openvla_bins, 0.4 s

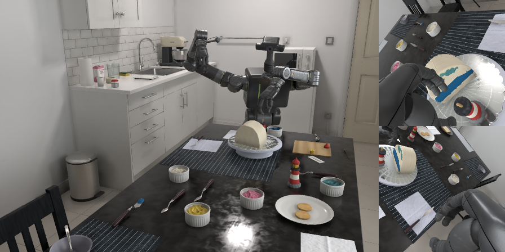R 91 -333 1991, 2 96 29, 3 29 -96, 27, tips 15 26 125, 24 68 125, 6 68 125, -10 40 66, -21 39 59. L 398 -77 1769, 2 96 29, 78 -20 60, 44, tips 15 -17 125, 24 -76 125, 6 -76 125, -10 -40 66, -21 -39 60. Base. Camera 664, -2 -96 -29

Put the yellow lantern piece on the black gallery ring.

128 128 128 128 128 128 72 128 128 128 128 128 128 128 128 128 128 128 128 128 128 128 191 166 109 128 128 128 90 128 124 127 128 131 128 128 130 128 128 128 127 128 128 128 128 128 128
